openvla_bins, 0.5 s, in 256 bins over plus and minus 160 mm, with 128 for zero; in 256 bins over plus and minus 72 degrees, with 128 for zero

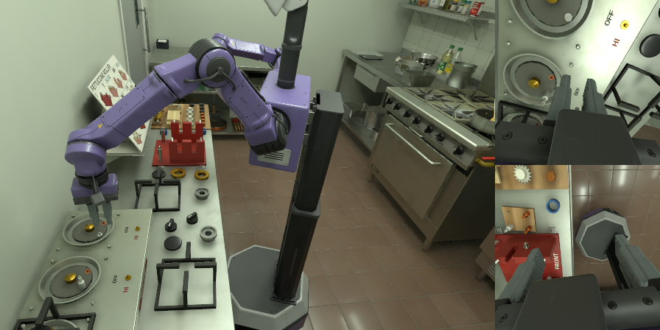R -147 -369 1487, -9 83 55, 94 -11 32, 94. L -374 138 788, -9 83 55, 95 -9 31, 19. Base. Camera 771, 9 -83 -55

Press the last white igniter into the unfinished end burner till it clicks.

128 128 128 128 128 128 255 144 88 212 127 135 133 53 128 128 128
